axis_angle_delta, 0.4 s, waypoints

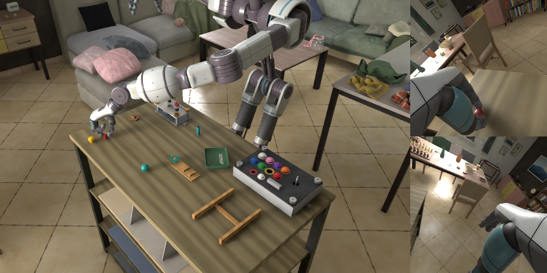R 419 -459 1312, -1 0 -100, 90 -44 -1, 119, tips 21 -14 152, 30 130 154, 6 130 155. L 912 -106 931, 1 0 -100, -79 61 -1, 6, tips 21 -39 154, 24 -76 156, 8 -54 93. Base. Camera 1390 1165 1862, -52 -61 -60, -76 65 0

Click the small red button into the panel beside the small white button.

right position: 0.0 0.0 0.0; index: 0.0 0.0 0.0
left position: 0.0 0.0 0.1; gripper: 0.0; thumb: 0.1 -1.2 -0.4; index: 0.1 1.1 -0.4; middle: 0.0 0.0 -0.6
base: 0.0 0.0 0.0
